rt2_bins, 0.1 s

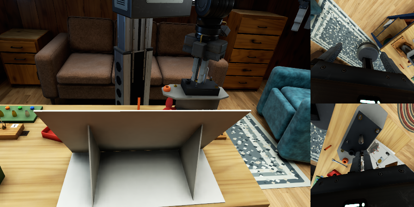R 542 -188 231, 0 0 -100, 96 28 0, 9. L 609 281 368, 0 0 -100, 0 -100 0, 110. Base. Camera 899 -651 484, -64 55 -54, 60 79 8

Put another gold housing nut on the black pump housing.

0 128 128 128 128 128 128 254 128 128 128 128 128 128 0 128 128 128
